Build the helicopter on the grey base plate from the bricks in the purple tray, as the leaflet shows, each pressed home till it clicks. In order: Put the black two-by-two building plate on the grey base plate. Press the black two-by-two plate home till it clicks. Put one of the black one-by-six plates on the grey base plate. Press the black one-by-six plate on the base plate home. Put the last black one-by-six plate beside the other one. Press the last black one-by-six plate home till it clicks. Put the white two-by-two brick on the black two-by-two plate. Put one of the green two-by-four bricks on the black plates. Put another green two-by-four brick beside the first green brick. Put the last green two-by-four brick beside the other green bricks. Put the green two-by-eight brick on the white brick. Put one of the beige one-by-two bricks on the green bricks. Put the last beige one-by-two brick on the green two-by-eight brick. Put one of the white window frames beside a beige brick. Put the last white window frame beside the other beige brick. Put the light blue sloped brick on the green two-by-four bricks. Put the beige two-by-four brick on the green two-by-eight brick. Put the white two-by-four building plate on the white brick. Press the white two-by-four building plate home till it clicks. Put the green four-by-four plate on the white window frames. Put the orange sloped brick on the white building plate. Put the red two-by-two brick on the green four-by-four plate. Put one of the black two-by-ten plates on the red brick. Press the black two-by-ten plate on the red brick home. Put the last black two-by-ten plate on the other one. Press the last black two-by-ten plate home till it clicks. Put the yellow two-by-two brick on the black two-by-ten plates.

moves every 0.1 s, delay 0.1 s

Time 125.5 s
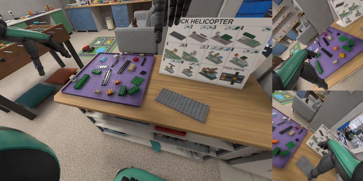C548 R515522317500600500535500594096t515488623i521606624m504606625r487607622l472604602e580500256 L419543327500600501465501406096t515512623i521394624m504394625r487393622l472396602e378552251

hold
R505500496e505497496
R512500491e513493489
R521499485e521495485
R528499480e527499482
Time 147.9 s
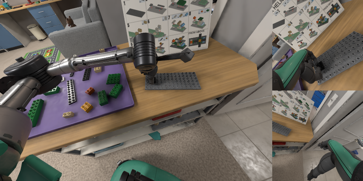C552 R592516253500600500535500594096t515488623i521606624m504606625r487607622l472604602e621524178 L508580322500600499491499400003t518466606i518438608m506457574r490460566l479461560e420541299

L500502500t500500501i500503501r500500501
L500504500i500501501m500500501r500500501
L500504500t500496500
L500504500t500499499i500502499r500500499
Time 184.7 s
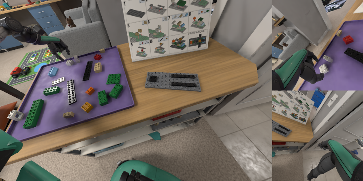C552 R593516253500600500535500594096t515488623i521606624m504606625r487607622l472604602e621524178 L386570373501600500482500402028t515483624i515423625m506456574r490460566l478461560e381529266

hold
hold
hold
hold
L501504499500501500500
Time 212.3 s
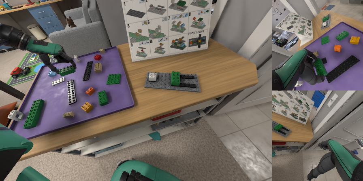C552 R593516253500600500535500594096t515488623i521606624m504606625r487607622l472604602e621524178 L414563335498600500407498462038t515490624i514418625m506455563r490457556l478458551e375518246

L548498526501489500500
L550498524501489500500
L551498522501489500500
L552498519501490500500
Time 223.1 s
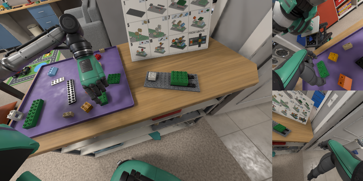C552 R592516253500600500535500594096t515488623i521606624m504606625r487607622l472604602e621524178 L454572302500600500467500594052t514499624i515408625m506457574r490460566l479461559e387536275

L502508502
L501512501501499499500
L501513500
L500510499
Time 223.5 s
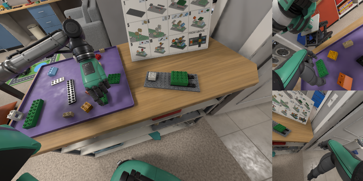C552 R592516253500600500535500594096t515488623i521606624m504606625r487607622l472604602e621524178 L455576303501600501466500594052t514499624i515408625m506457574r490460566l479461559e387537275

L500507500
L500504500
hold
hold
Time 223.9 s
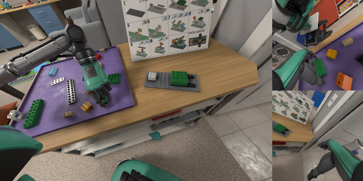C552 R592516253500600500535500594096t515488623i521606624m504606625r487607622l472604602e621524178 L455579303501600501466499594052t514499624i515408625m506457574r490460566l479461559e387537274

Lt500496500i500504500
Lt500494500i500506500
hold
Lt500495500i500506500
Lt500495500i500506500
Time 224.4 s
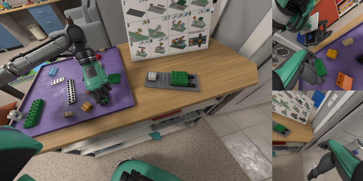C552 R592516253500600500535500594096t515488623i521606624m504606625r487607622l472604602e621524178 L455579303501600501466499594044t515494624i515413625m506457574r490460566l479461559e387537274

Lt500495500i500506500
Lt501494500i501506500
Lt501479498i502520498m500500498r500500498l500500498
Lt503465494i504534493m500500497r500500497
Lt503461491i504538490m500500497l501500497
Lt503460490i504539489m500500497r500500497
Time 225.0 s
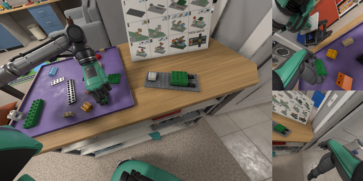C552 R592516253500600500535500594096t515488623i521606624m504606625r487607622l472604602e621524178 L455579303501600501466499594038t515490624i515418625m506457572r490460564l479461558e387537274

Li504539489m500500497r500500497l501499497
Lm500500497
Lm500500497r500500497l500500498
Lm500500497l500500498
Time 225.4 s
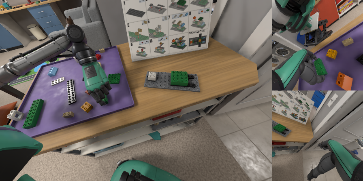C552 R592516253500600500535500594096t515488623i521606624m504606625r487607622l472604602e621524178 L455579303501600501466499594037t515490624i514418625m506456568r490460561l479460555e387537274

L500498500m500500497r500499497l500500498
L500490500
L501481500500498500500m500499498l500499499
L507473501500494500500r499499498l500499499
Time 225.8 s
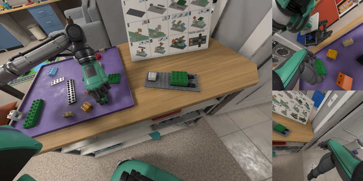C552 R592516253500600500535500594096t515488623i521606624m504606625r487607622l472604602e621524178 L455577303501600501466499594037t515490624i514418625m506456565r491459558l479460553e387537274

L513470502500489500500
L519476502500485500500e505497507
L523484503500482500500m500499499r500498499l500499499e505498506
L525490503500481500500e505500506
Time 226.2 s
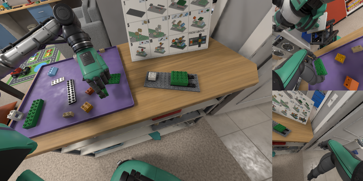C552 R592516253500600500535500594096t515488623i521606624m504606625r487607622l472604602e621524178 L460566303501600501452499588038t515489624i514418625m506455564r490458556l479459552e388536276

L525494503500481500500e504501505
L524498503500481500500
L525499503500481499500
L525499503500481499500
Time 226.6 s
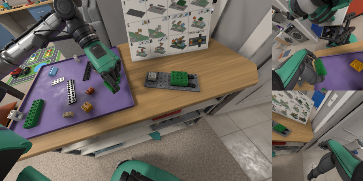C552 R592516253500600500535500594096t515488623i521606624m504606625r487607622l472604602e621524178 L470563305500600501430499571038t515489624i514418625m506455563r490457556l478458551e390536279

L524499503500481500500
L524499503501481500500
L525499503501481499500
L525499503501481499500
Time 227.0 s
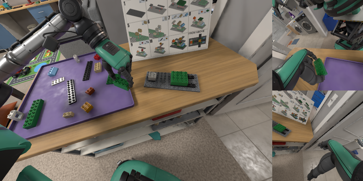C552 R592516253500600500535500594096t515488623i521606624m504606625r487607622l472604602e621524178 L481563306499600500412499548038t515489624i514418625m506455563r490457556l478458551e392538281

L525499503500481500500
L524499503500481500500
L524499503501481499500
L524499503501481499500e509499508
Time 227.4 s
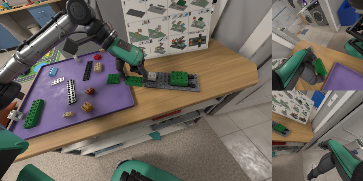C552 R592516253500600500535500594096t515488623i521606624m504606625r487607622l472604602e621524178 L492563308499600500402499522038t515489624i514418625m506455563r490457556l478458551e396539285

L525499503500481500500e512499511
L525498503500481500500
L525499503501481500500
L525499503501481500500t502460490
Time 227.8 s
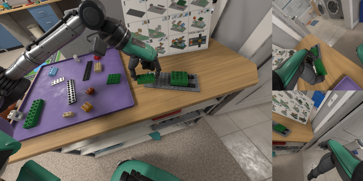C552 R592516253500600500535500594096t515488623i521606624m504606625r487607622l472604602e621524178 L503562309500600500400500493038t515489624i514418625m506455563r490457556l478458551e401539289

L524498503501481500500
L524498503501481499500
L524499503500481499500
L525499503500481500500
